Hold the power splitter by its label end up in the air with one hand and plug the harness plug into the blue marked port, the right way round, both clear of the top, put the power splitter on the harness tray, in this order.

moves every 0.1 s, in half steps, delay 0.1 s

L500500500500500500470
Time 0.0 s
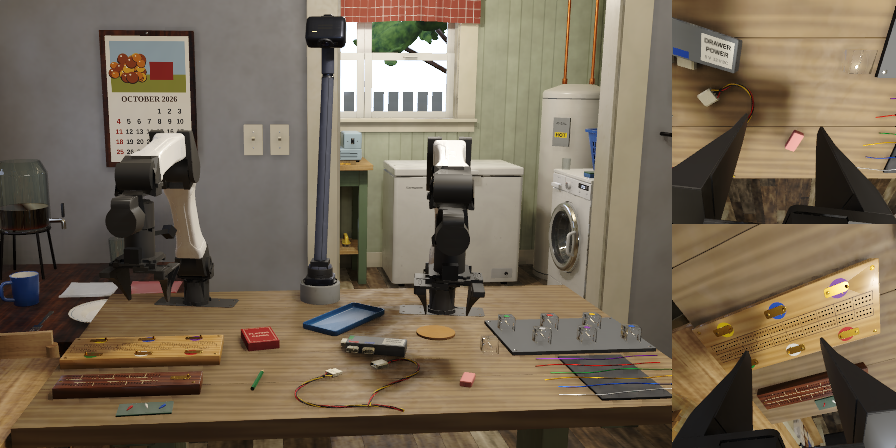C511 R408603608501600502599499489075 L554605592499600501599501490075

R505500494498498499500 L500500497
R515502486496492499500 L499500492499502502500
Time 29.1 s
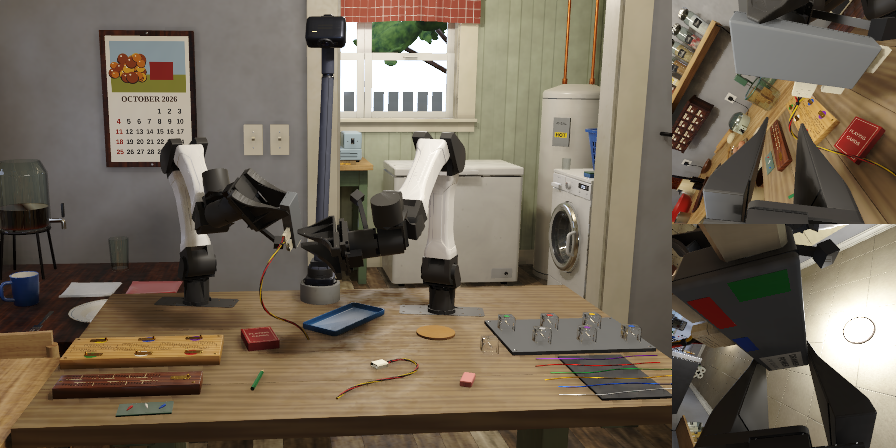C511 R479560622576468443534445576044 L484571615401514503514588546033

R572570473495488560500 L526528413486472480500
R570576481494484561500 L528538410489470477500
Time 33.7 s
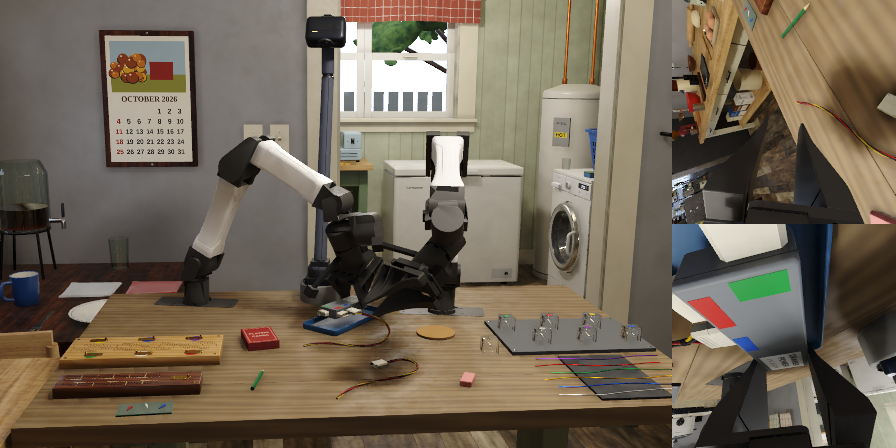C511 R510624666531583547423493564044 L516595573436560453547580538033

R510522501495496490500
R513518498494496492500
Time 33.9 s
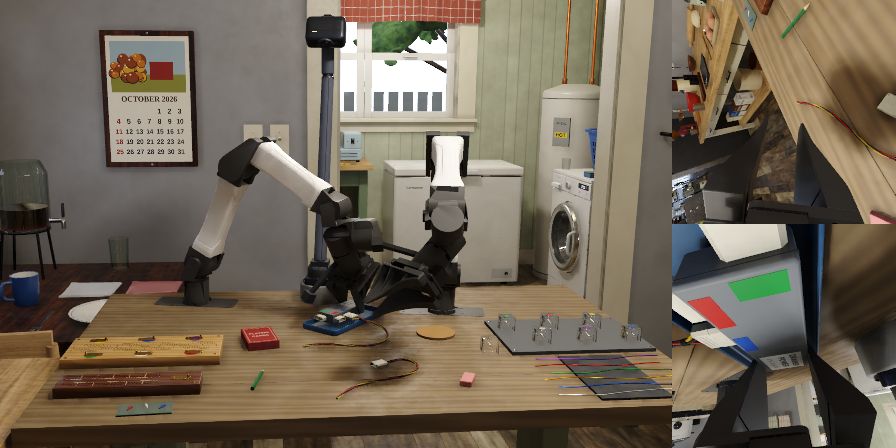C511 R509626666531583547423493564044 L516595573436560453547580538033

R511518499
R507520501
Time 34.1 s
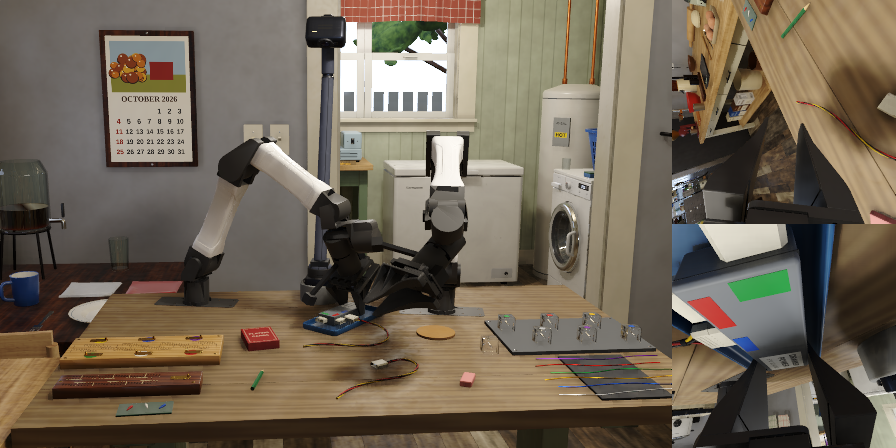C511 R510627666533582546423495564044 L516595573436560453547580538033

R503520503498498499500
R500520503497498500500
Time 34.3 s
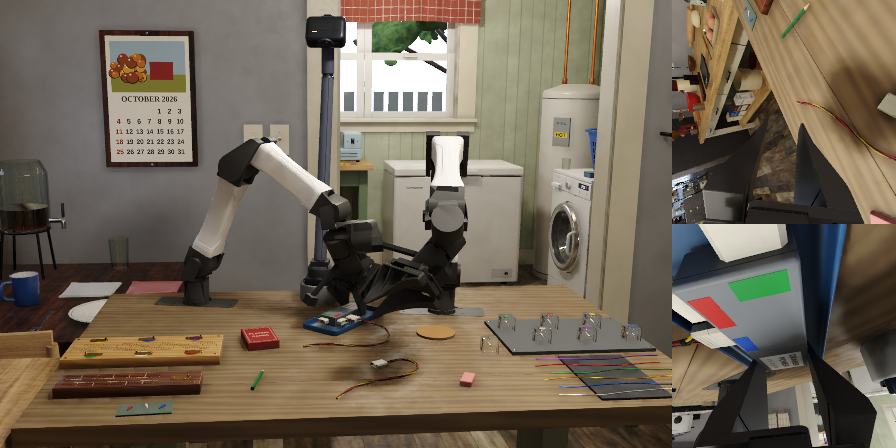C511 R510627666533582546423496564044 L516595573436560453547580538033

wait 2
R500512500497498500515
R500504500
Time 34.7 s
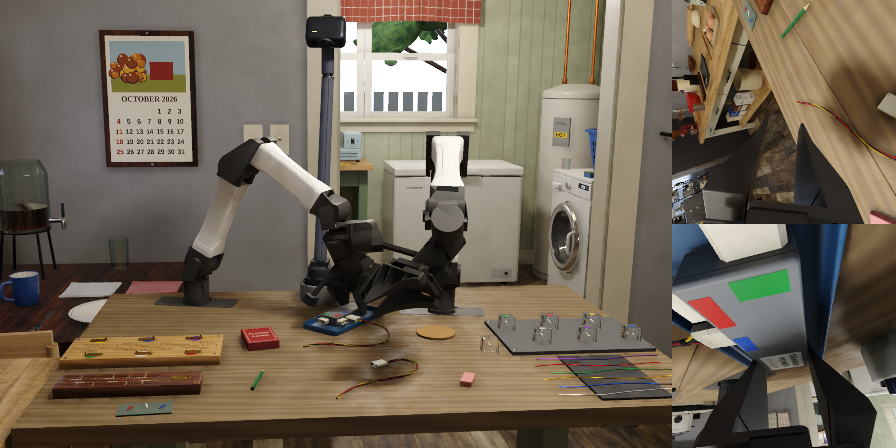C511 R510627666534582546423496564044 L516595573436560453547580538033

R497494500500500500500
R497486500
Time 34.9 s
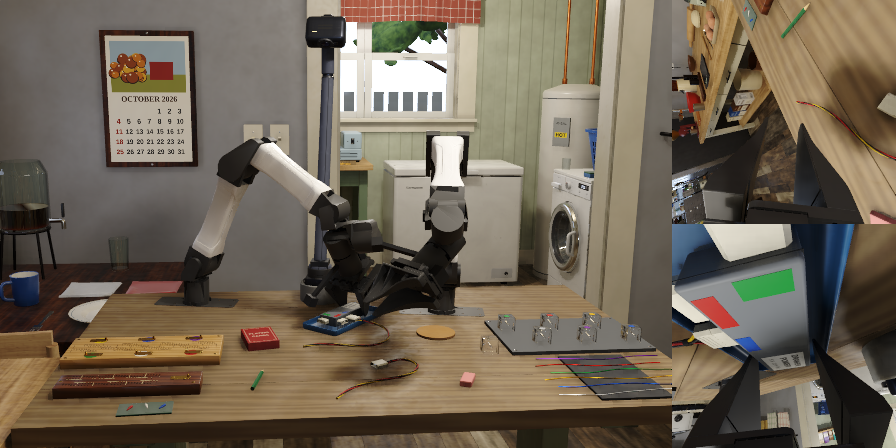C511 R511627666534582546423496564059 L516595573436560453547580538033

R499472502
R499454502498500499500
R499420502
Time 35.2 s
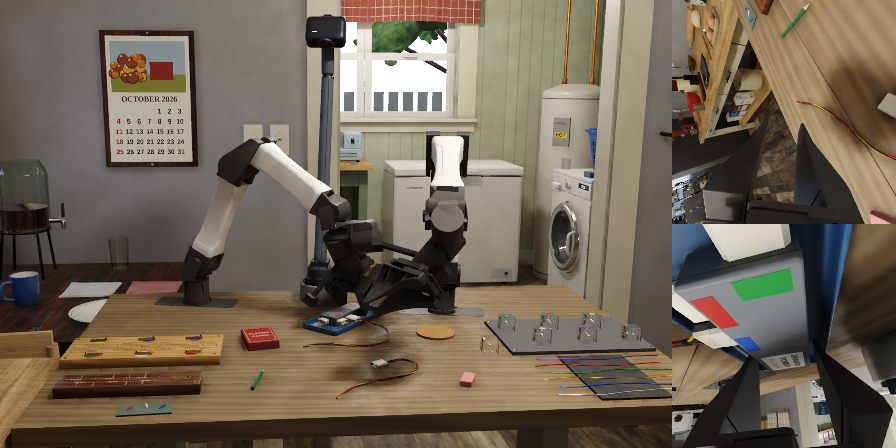C511 R510627666533582546423496564059 L516595573436560453547580538033

R498386499498500496500
R485358492
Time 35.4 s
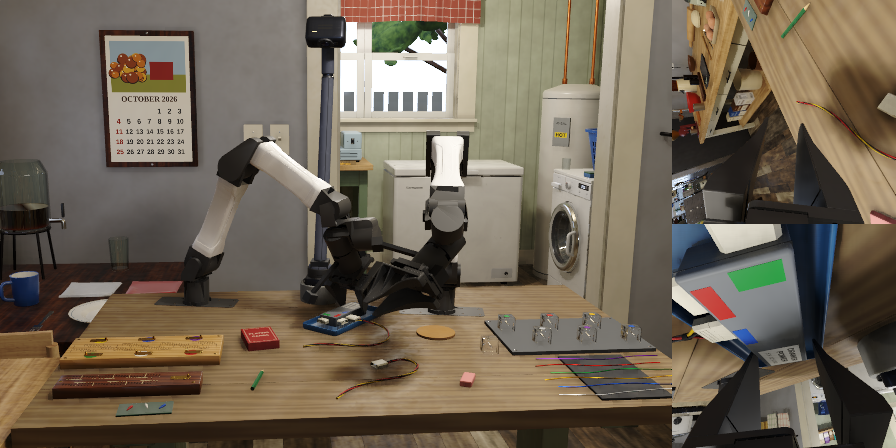C511 R510624666533582547423495564059 L516595573436560453547580538033

R469350486500500494500
R454372489
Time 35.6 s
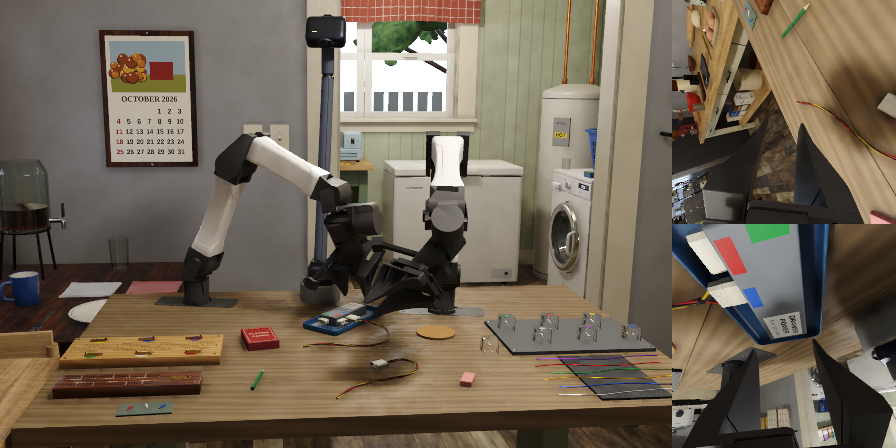C511 R511614664535582545423498564059 L516595573436560453547580538033

R447404493
R453442499505500504500
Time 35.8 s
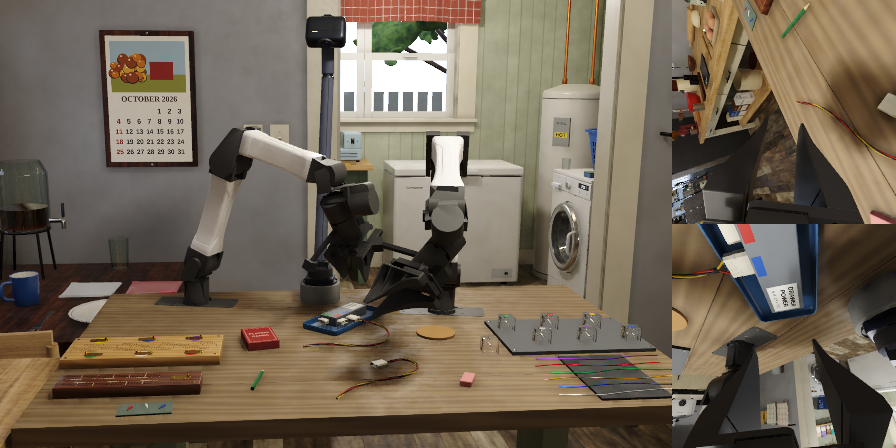C511 R508603662537582544423500564059 L516595573436560453547580538033

hold
hold
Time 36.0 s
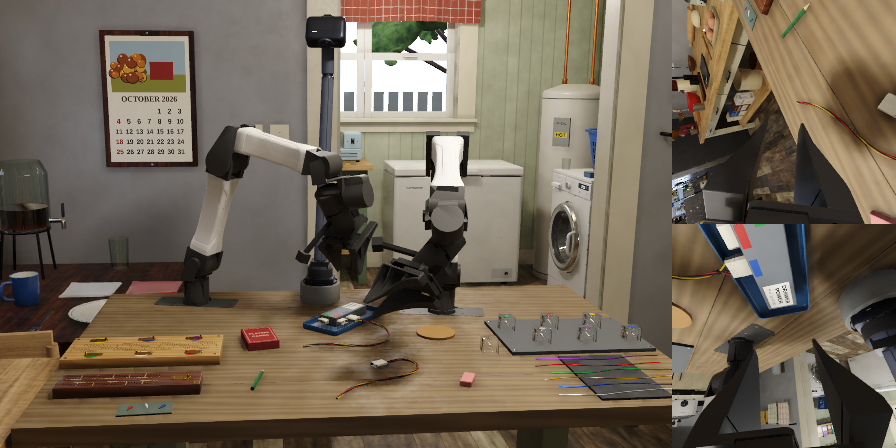C511 R505602663535582545423497564059 L516595573436560453547580538033

hold
hold
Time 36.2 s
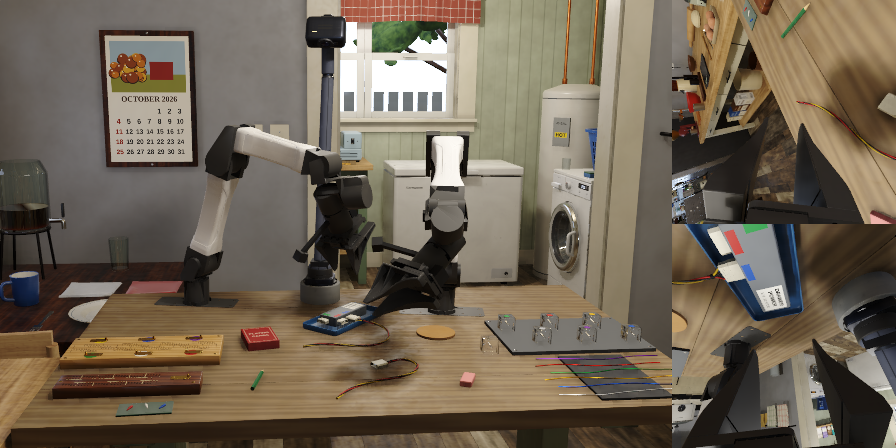C511 R505602663534582546423496564059 L516595573436560453547580538033

hold
hold
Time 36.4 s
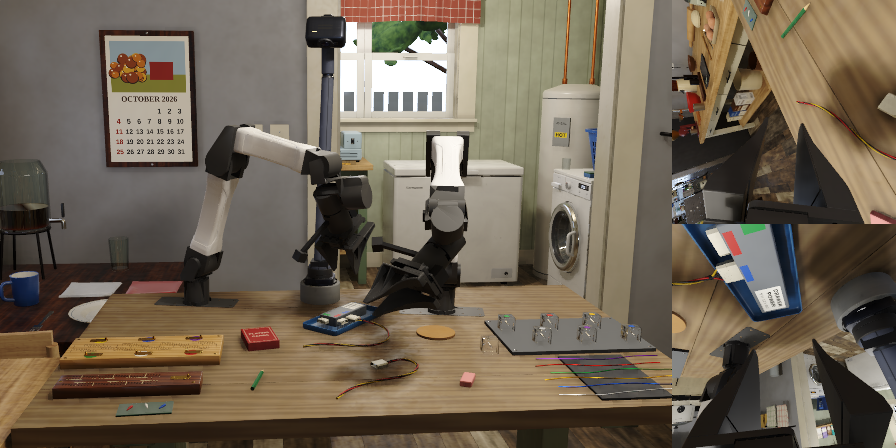C511 R504602663534582546423496564059 L516595573436560453547580538033

hold
hold
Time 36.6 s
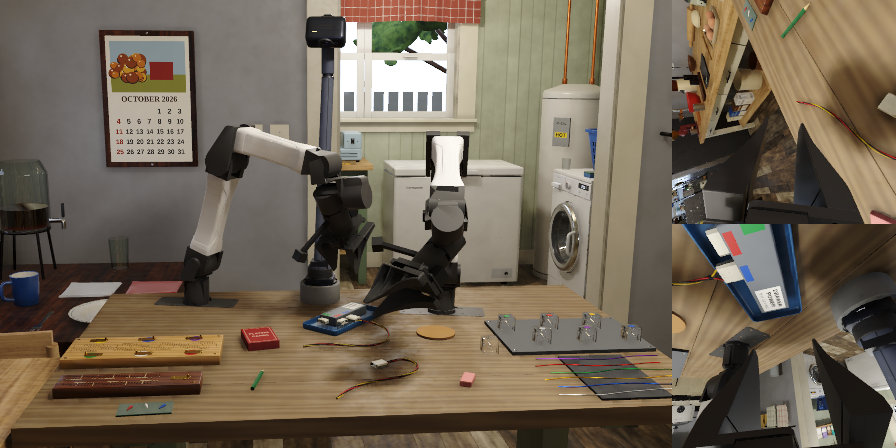C511 R504602663534582546423496564059 L516595573436560453547580538033

hold
hold
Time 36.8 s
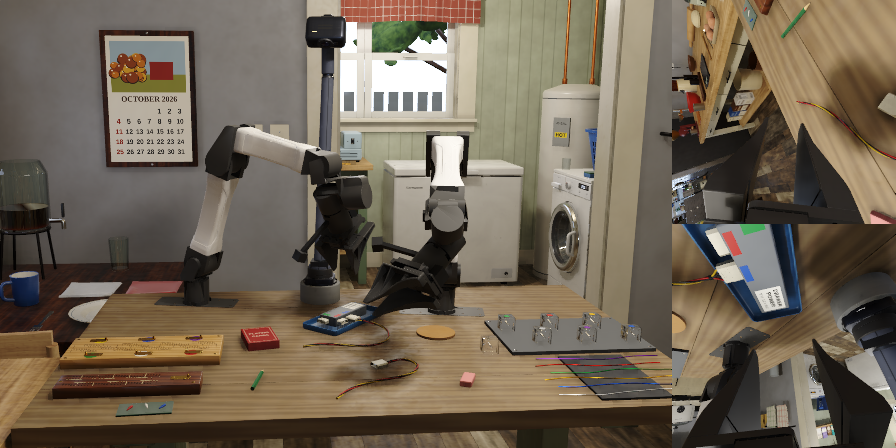C511 R504602663534582546423496564059 L516595573436560453547580538033

hold
hold
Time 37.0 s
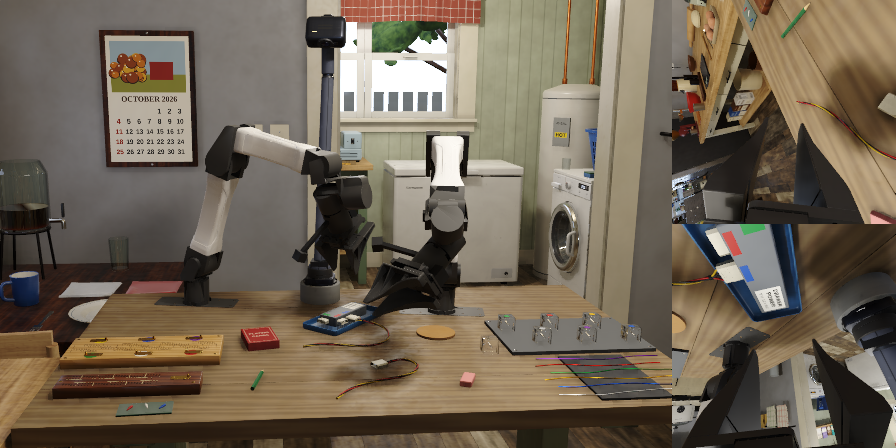C511 R504602663534582546423496564059 L516595573436560453547580538033

done
